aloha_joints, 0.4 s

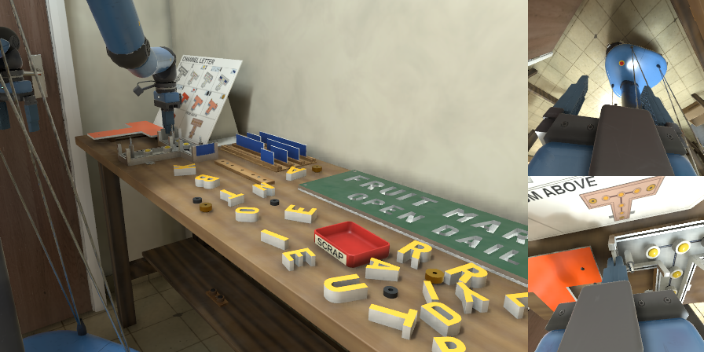R joints -22 32 56 0 -89 52, 580 -12 45, 0 0 -100, -49 -87 0, 2. L joints 6 -33 139 0 -106 0, 229 231 106, 0 0 -100, 10 -100 0, 94. Torso joints 743. Base. Camera -595 -892 360, 86 40 -32, 41 -91 -1
[0.099, -0.571, 2.425, -0.001, -1.857, -0.004, 1.00, -0.388, 0.561, 0.982, -0.002, -1.546, 0.903, 0.02, 0.743, 0.000, 0.000, 0.000]

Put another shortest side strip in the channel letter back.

[0.099, -0.571, 2.425, -0.001, -1.857, -0.004, 1.00, -0.387, 0.564, 0.950, -0.001, -1.517, 0.903, 0.10, 0.743, 0.000, 0.000, 0.000]
